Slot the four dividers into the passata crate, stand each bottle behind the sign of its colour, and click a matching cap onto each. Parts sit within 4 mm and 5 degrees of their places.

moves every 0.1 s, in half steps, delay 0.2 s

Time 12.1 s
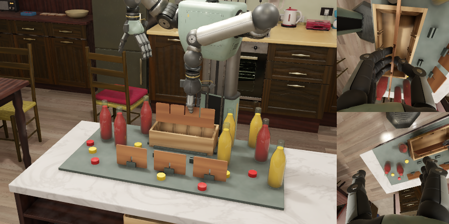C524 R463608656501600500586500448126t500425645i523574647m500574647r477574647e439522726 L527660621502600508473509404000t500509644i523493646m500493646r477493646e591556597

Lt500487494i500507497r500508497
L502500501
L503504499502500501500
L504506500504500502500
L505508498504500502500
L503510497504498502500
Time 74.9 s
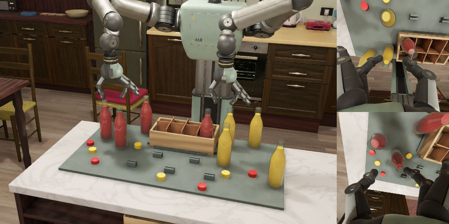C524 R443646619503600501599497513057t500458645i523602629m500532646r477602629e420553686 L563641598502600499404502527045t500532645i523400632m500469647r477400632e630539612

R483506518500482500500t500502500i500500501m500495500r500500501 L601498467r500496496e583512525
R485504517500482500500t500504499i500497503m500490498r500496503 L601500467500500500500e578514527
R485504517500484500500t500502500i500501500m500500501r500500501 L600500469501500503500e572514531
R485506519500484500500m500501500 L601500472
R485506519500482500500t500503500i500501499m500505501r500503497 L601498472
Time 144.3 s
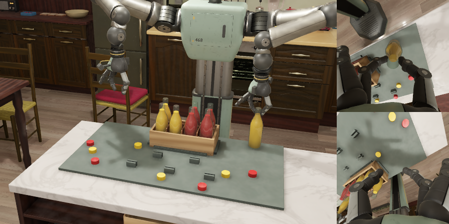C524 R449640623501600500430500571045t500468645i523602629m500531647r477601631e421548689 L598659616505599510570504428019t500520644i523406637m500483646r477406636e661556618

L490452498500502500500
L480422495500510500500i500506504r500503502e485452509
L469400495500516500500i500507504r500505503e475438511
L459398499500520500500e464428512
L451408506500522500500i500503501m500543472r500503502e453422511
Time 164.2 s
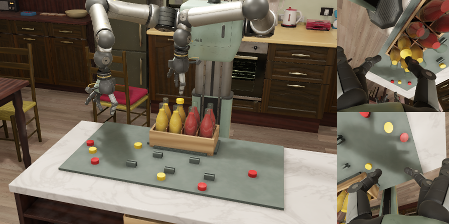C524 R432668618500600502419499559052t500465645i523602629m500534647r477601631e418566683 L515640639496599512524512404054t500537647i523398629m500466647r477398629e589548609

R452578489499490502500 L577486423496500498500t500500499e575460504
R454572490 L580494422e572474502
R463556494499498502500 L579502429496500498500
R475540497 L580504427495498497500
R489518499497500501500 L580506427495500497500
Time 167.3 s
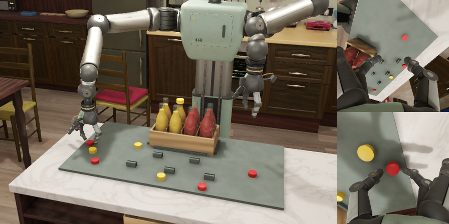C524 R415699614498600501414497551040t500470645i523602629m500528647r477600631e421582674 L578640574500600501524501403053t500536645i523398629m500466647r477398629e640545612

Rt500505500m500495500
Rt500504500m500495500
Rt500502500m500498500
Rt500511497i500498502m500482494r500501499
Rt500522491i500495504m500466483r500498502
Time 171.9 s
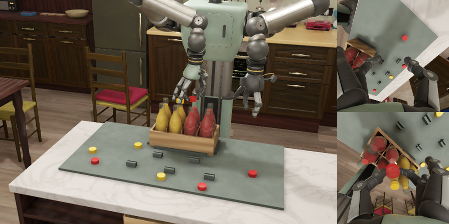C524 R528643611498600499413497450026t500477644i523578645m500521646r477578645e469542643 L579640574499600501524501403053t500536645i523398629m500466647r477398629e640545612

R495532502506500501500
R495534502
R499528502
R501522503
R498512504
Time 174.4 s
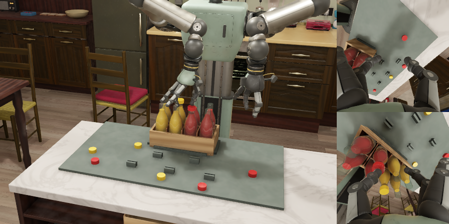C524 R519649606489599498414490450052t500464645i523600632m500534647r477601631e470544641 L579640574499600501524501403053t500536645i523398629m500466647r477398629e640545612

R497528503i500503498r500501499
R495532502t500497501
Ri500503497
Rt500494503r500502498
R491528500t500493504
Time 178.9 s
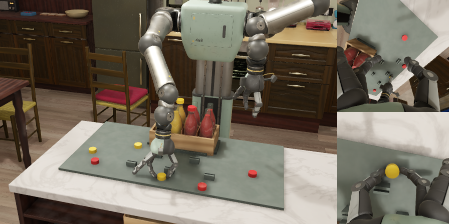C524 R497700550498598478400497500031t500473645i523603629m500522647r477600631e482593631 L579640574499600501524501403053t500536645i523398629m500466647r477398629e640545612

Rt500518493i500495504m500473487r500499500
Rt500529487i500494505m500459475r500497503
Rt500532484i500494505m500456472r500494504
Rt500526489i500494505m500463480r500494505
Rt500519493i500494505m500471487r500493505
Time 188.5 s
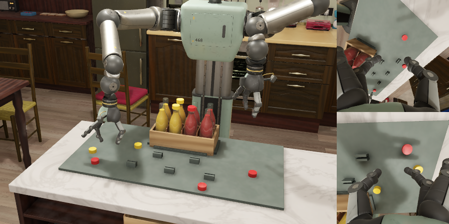C524 R438684581496599491403498525053t500464645i523603629m500534647r477602629e437575654 L578640574500600501524501403053t500536645i523398629m500466647r477398629e640545612

R456532482497502501500
R477514492
R494502499
hold
hold
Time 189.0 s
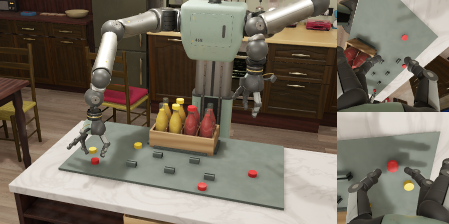C524 R428692576495599490404498527053t500464645i523603629m500534647r477602629e441582649 L578640574500600501524501403053t500536645i523398629m500466647r477398629e640545612

R502510505t500502500m500498500
R502520505t500506500m500495500
R502528505m500495500
R501528503t500506500m500495500
R503522503t500506500m500495500
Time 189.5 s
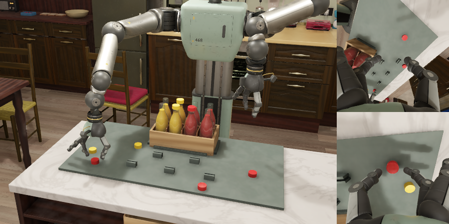C524 R428698577495599490404498527044t500468645i523603629m500530647r477602629e442585649 L578640574500600501524501403053t500536645i523398629m500466647r477398629e640545612

R501512503t500506500m500495500
Rt500506500m500495500
Rt500506500m500495500
R501498503t500506500m500495500
Rt500502499m500499499
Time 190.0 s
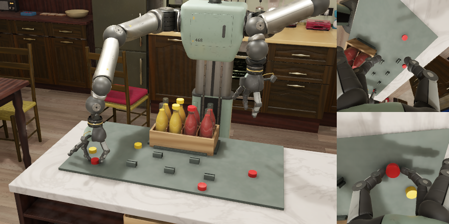C524 R428700577495599490404498527032t500475646i523603629m500524647r477602629e443588648 L579640574500600501524501403053t500536645i523398629m500466647r477398629e640545612

Rt500513495i500497503m500481493r500498502
Rt500524490i500494505m500464483r500495504
Rt500532484m500454473r500494505
Ri500494505r500494505
R503494503i500494505r500494505
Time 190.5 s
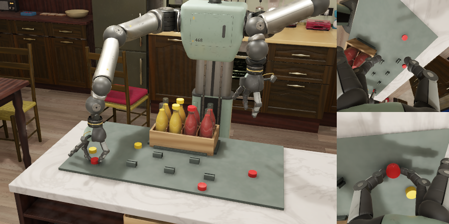C524 R428700577495599490404498527026t500478645i523598633m500522646r477599632e443588648 L579640574500600501524501403053t500536645i523398629m500466647r477398629e640545612

R506480505i500493505r500493505
R516462509i500493505r500493504
R536448521i500494504r500493504
R558442531i500493504r500493504
R572440535i500495503r500493504
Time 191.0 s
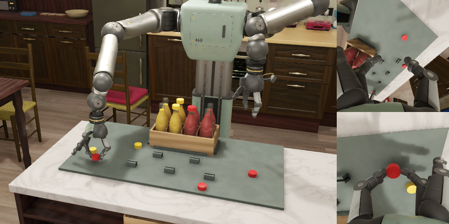C524 R433692579495599490404498527025t500479644i523589640m500522646r477588640e439582651 L578640574500600501524501403053t500536645i523398629m500466647r477398629e640545612

R579444539500504500500i500496502r500493504
R582446538500516500500i500496502r500494503
R582448538503524499500r500495503
R582446538503528499500
R582446538500532500500i500497501
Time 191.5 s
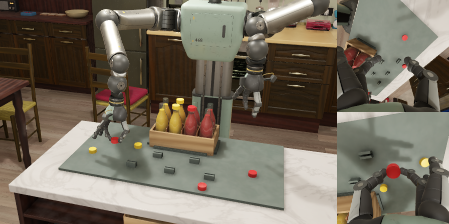C524 R453678588494599490407498537025t500479644i523582643m500522646r477580644e434571657 L579640574500600501524501403053t500536645i523398629m500466647r477398629e640545612

R582444538500532500500
R582442538501532498500e523468484
R580440537503532499500i500498501e532458479
R580438537502532501500e535446481
R580444537500532500500e544440481
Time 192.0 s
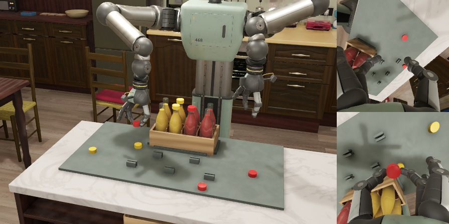C524 R475663598492599493422498562025t500479644i523579644m500522646r477578645e437562655 L578640574500600501524501403053t500536645i523398629m500466647r477398629e640545612

R584448538501534498500e553436480
R585454541501534498500e556444479
R586460542500530500500e555460477
R589468545500524500500e558460478
R588474547501516498500e559464481
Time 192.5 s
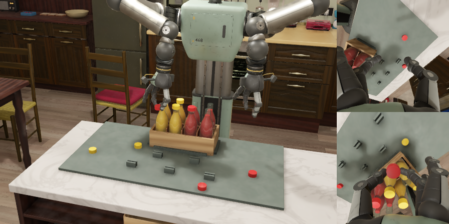C524 R498650609490599496444498583025t500479644i523578645m500522646r477578645e450547650 L579640574500600501524501403053t500536645i523398629m500466647r477398629e640545612

R590480548501508498500e558478478
R590484548
R589486550
R584488547
R567492540e559482487
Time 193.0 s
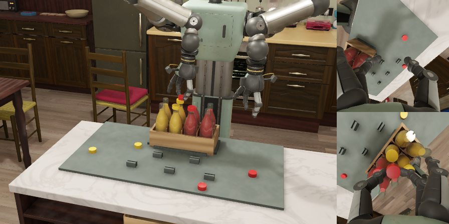C524 R522644621490599497450498587025t500479644i523578645m500522646r477578645e467540645 L579640574500600501524501403053t500536645i523398629m500466647r477398629e640545612

R547496528e551472499
R524496515e530482503
R506498507
hold
hold
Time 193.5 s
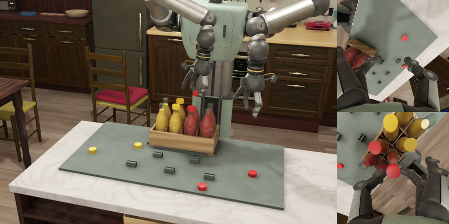C524 R534643627490599497450497587025t500479644i523578645m500522646r477578645e477536643 L579640574499600501524501403053t500536645i523398629m500466647r477398629e640545612

hold
hold
R495514502501500498500
R490530502
R490534502501500498500
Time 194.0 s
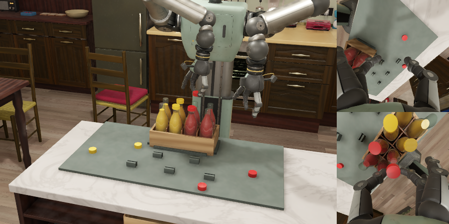C524 R533644627490600498450497587025t500479644i523578645m500522646r477578645e476537643 L579640574499600501524501403053t500536645i523398629m500466647r477398629e640545612

R492532503
R497526503
R498518504
R498508504
hold
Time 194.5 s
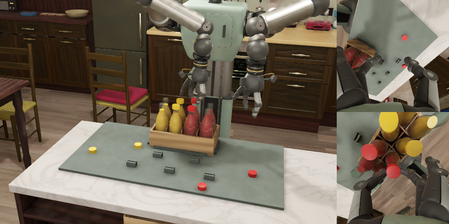C524 R532653627491600498450497587025t500479644i523578645m500522646r477578645e476542640 L579640574499600501524501403053t500536645i523398629m500466647r477398629e640545612

hold
hold
hold
R497498501
hold
hold
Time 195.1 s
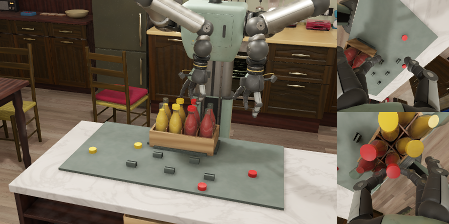C524 R532653627491600498450497587025t500479644i523578645m500522646r477578645e476542640 L579640574499600501524501403053t500536645i523398629m500466647r477398629e640545612

hold
R497502503t500516494m500474490
R497506503t500499500m500499500
R498506504m500500501
Rm500500499
Rt500500499
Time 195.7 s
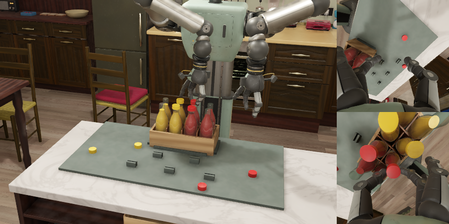C524 R532654627491600498450497587029t500477644i523578645m500524647r477578645e476543640 L579640574499600501524501403053t500536645i523398629m500466647r477398629e640545612

R499494502t500499500m500500499
R499482502t500495500i500502499m500504500r500502499
R496470505t500490500i500513493m500509500r500513493
R490470517509502504500t500488500i500516491m500511500r500514492
R483478532517502510500t500491500i500516490m500507500r500514492
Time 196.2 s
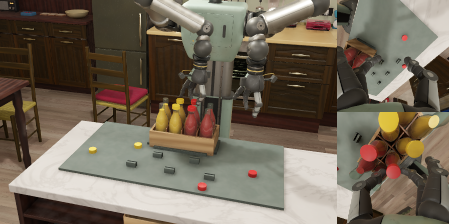C524 R532652627491600498450497587034t500474644i523579645m500526646r477579645e475541641 L579640574499600501524501403053t500536645i523398629m500466647r477398629e640545612

R482490540i500513491m500503500r500512492
R480500539504500502500i500509493r500510492
R486510526i500506495e490502502
R492516512r500504496
R497518503t500500501i500502498r500503498
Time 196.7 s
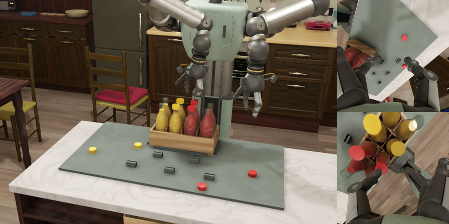C524 R527649635487599506451488587052t500464644i523600631m500534646r477598634e473539642 L579640574499600501524501403053t500536645i523398629m500466647r477398629e640545612

R497524503
R496528505r500504496
R493532506t500497502r500504497
R492532507
Rt500494503
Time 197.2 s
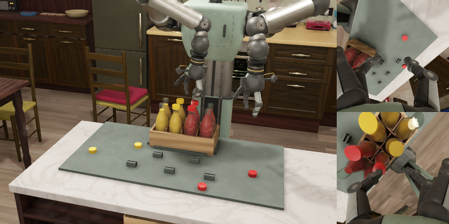C524 R528650635489599503451492587049t500468643i523602629m500534646r477600631e473540642 L579640574499600501524501403053t500536645i523398629m500466647r477398629e640545612

R491530511510500507500t500493504
Rt500492504
Rt500491505 L497498501
R491522509t500490505
R491514509t500489505
R492504507
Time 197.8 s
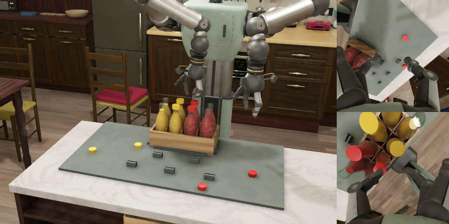C524 R528650635489599502452493587049t500468643i523602629m500534646r477602629e472540642 L579640574499600501524501403053t500536645i523398629m500466647r477398629e640545612

R493492506t500490503
R497478503
R496466500t500496500
R478466494t500504498
R458476487t500506497
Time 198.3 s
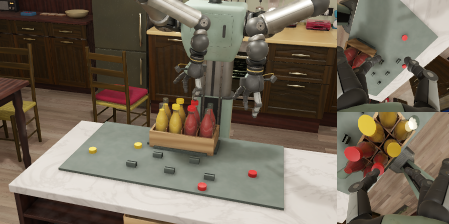C524 R526645635487599506452488587060t500457648i523602629m500534646r477602629e472537644 L579640574499600501524501403053t500536645i523398629m500466647r477398629e640545612

R431494473t500506498e452494524
R415508461501500498500
R407518457499500497500
R405524458499500497500
R408530464499500497500
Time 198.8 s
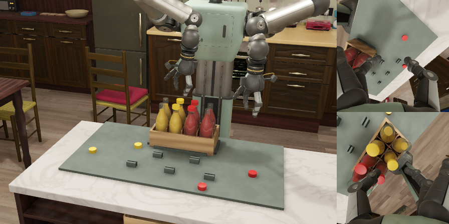C524 R511644628488599507451488587054t500463645i523602629m500534646r477602629e458537651 L579640574499600501524501403053t500536645i523398629m500466647r477398629e640545612

R409536467497500497500
R412542471e454528518
R411546472499500497500e459528517
R413548473499500497500e453546516
R413550473497500497500e450558517
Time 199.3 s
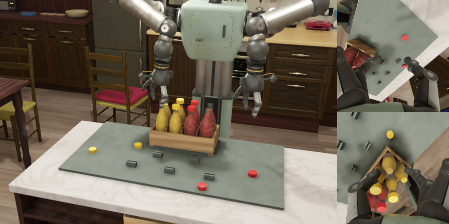C524 R486654618491599506451491587053t500463645i523602629m500534646r477602629e444545657 L579640574499600501524501403053t500536645i523398629m500466647r477398629e640545612

R412550477e460554515
R413550478499500497500e462558516
R415550479497500497500e467558514
R415550479497500497500e472558513
R414550476e481552507
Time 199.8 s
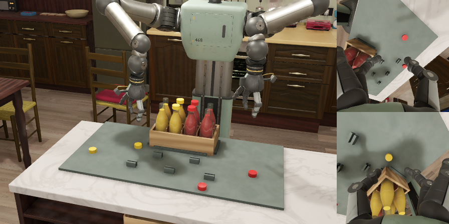C524 R462668610494600505451493587053t500463645i523602629m500534646r477602629e432560662 L578640574500600501524501403053t500536645i523398629m500466647r477398629e640545612

R416550477499500497500e488552501
R416548477497500497500e490550502
R415548479497500497500e498546495
R415548479e503550488
R421546481498500499500e510550483
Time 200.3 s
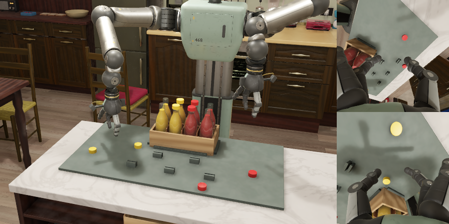C524 R438682603498600504450496587053t500464645i523602629m500534646r477602629e428573664 L578640574500600501524501403053t500536645i523398629m500466647r477398629e640545612

R437538484
R456524486498500499500
R478510494
hold
hold
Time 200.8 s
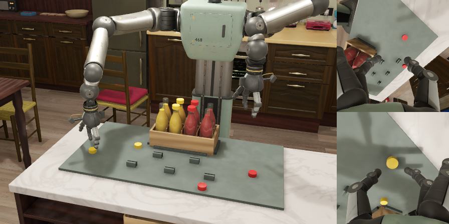C524 R420693598499600503450497587053t500464645i523602629m500534646r477602629e430582661 L578640574500600501524501403053t500536645i523398629m500466647r477398629e640545612

hold
hold
R504498502
R506498501
hold
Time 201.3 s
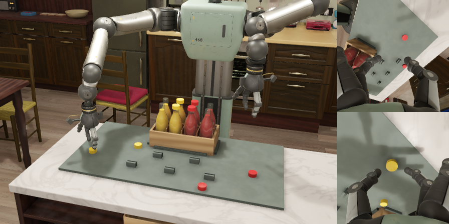C524 R420692598499600503450497587053t500464645i523602629m500534646r477602629e430581661 L578640574500600501524501403053t500536645i523398629m500466647r477398629e640545612

hold
hold
R501508503t500504499m500497500
R503520503t500505499m500495500
R503528503t500505500
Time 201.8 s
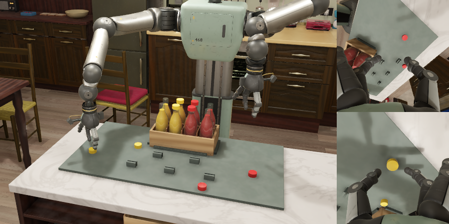C524 R421694598499600503450497587051t500465645i523602629m500533646r477602629e430582660 L578640574500600501524501403053t500536645i523398629m500466647r477398629e640545612

R501528503t500505500m500496500
R501522503499502502500t500505500m500496500
R501512503t500505500m500496500
R503504503t500505500m500496500
R503500503t500505500m500496500
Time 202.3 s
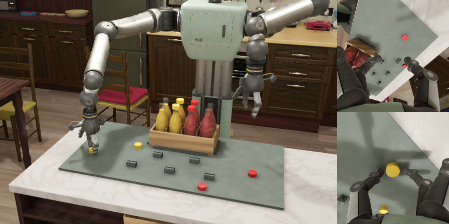C524 R421700598499600503451497587039t500471645i523602629m500528646r477602629e432586659 L578640574500600501524501403053t500536645i523398629m500466647r477398629e640545612

Rt500505500m500496500
Rt500505500m500496500
Rt500501500m500500501
Rt500511496i500498502m500482494r500498502
Rt500522491i500494505m500465484r500494505
Rt500531485m500455473
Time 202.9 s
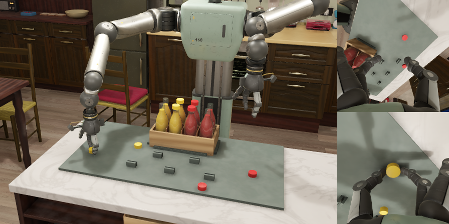C524 R421700598499600503451497587030t500476645i523602629m500524647r477602629e432586659 L578640574500600501524501403053t500536645i523398629m500466647r477398629e640545612

R501494503i500494505m500457474r500494505
R505480504t500531485i500494505m500457475r500494505
R515462507i500493505r500493505
R535446514i500493505m500456474r500493505
R554436522i500494504
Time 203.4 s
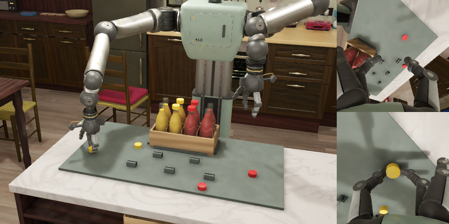C524 R422698599499600503451497587026t500478644i523595636m500522646r477594636e430584661 L578640574500600501524501403053t500536645i523398629m500466647r477398629e640545612

R568432525i500494504r500495503
R576432522
R579436521
R577436520r500497502
R581436520
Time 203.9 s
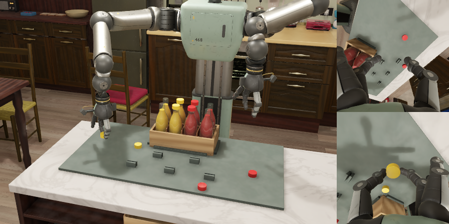C524 R438680604498600502451497587026t500478644i523586642m500522646r477586641e425574667 L578640574500600501524501403053t500536645i523398629m500466647r477398629e640545612

R580440522e510468492
R584442523r500500499e521452483
R583446525e524454480
R584446523r500500499e526454481
R585448526r500496502e529452480 Le492496498
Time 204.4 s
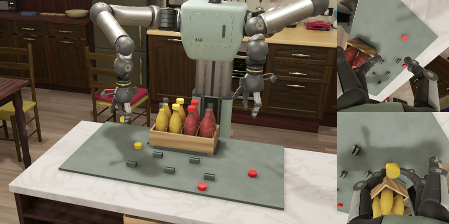C524 R460664609498600502451497587026t500478644i523585642m500522646r477583643e428563666 L578640574500600501524501403053t500536645i523398629m500466647r477398629e640545612

R585448526r500494503e529458480
R587450527e537454477
R585452526e541450477
R581454524e539458478
R565462521
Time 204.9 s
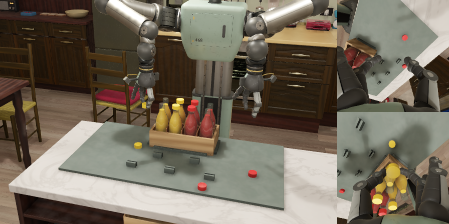C524 R483650616498600503451497587026t500478644i523585642m500522646r477579645e437549662 L578640574500600501524501403053t500536645i523398629m500466647r477398629e640544612

R545472516
R522488510
R506496505
hold
hold
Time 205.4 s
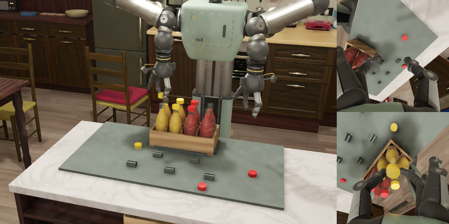C524 R496643619499600503451497587026t500478644i523585642m500522646r477578645e441545659 L579640574499600501524501403053t500536645i523398629m500466647r477398629e640544612

hold
hold
hold
R499498502
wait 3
R498516504498500499500
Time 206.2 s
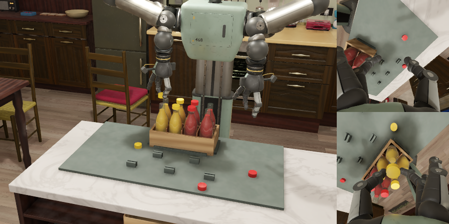C524 R496643619499600503451497587026t500478644i523585642m500522646r477578645e441545659 L579640574500600501524501403053t500536645i523398629m500466647r477398629e640544612

R500532504
R500538504497500501500
R499534502
R499526502
R501518503
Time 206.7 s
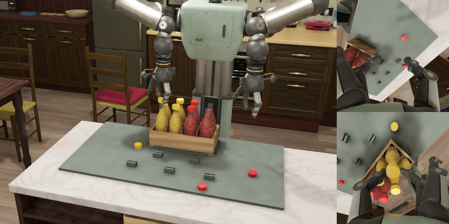C524 R496651620499600502451498587026t500478644i523585642m500522646r477578645e441549657 L579640574500600501524501403053t500536645i523398629m500466647r477398629e640544612

hold
hold
R499498502
hold
Rt500523490m500465483
